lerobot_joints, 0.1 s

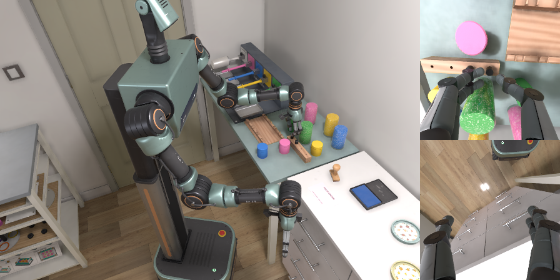R joints 17 1 86 1 -103 -90, 508 -246 931, 0 0 -100, 0 100 0, 126, tips 0 -75 146, 12 74 147, -12 74 147. L joints 19 16 79 15 -98 -61, 518 353 924, 0 0 -100, -53 85 0, 20, tips 0 19 145, 12 -18 147, -12 -18 146. Torso joints 873. Base. Camera 474 -889 1976, -23 71 -66, 97 22 -10
{"right_j1.pos": 16.9, "right_j2.pos": 1.4, "right_j3.pos": 86.1, "right_j4.pos": 1.4, "right_j5.pos": -103.0, "right_j6.pos": -90.1, "right_grip.pos": 100, "right_thumb_x.pos": 0.0, "right_thumb_y.pos": -74.9, "right_thumb_z.pos": 145.6, "right_index_x.pos": 11.5, "right_index_y.pos": 73.7, "right_index_z.pos": 146.7, "right_middle_x.pos": -11.5, "right_middle_y.pos": 73.7, "right_middle_z.pos": 146.7, "left_j1.pos": 19.3, "left_j2.pos": 16.2, "left_j3.pos": 78.8, "left_j4.pos": 15.5, "left_j5.pos": -98.4, "left_j6.pos": -61.0, "left_grip.pos": 16, "left_thumb_x.pos": 0.0, "left_thumb_y.pos": 19.1, "left_thumb_z.pos": 145.0, "left_index_x.pos": 11.5, "left_index_y.pos": -17.7, "left_index_z.pos": 146.6, "left_middle_x.pos": -11.5, "left_middle_y.pos": -18.1, "left_middle_z.pos": 146.1, "t1.pos": 873.2, "forward.pos": 0.0, "left.pos": 0.0, "turn_left.pos": 0.0}

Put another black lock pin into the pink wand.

{"right_j1.pos": 16.9, "right_j2.pos": 1.4, "right_j3.pos": 86.1, "right_j4.pos": 1.4, "right_j5.pos": -103.0, "right_j6.pos": -90.1, "right_grip.pos": 100, "right_thumb_x.pos": 0.0, "right_thumb_y.pos": -74.9, "right_thumb_z.pos": 145.6, "right_index_x.pos": 11.5, "right_index_y.pos": 73.6, "right_index_z.pos": 146.8, "right_middle_x.pos": -11.5, "right_middle_y.pos": 73.6, "right_middle_z.pos": 146.8, "left_j1.pos": 19.2, "left_j2.pos": 16.1, "left_j3.pos": 78.5, "left_j4.pos": 15.4, "left_j5.pos": -98.1, "left_j6.pos": -61.0, "left_grip.pos": 16, "left_thumb_x.pos": 0.0, "left_thumb_y.pos": 18.4, "left_thumb_z.pos": 145.0, "left_index_x.pos": 11.5, "left_index_y.pos": -17.4, "left_index_z.pos": 146.5, "left_middle_x.pos": -11.5, "left_middle_y.pos": -18.1, "left_middle_z.pos": 146.1, "t1.pos": 873.2, "forward.pos": 0.0, "left.pos": 0.0, "turn_left.pos": 0.0}
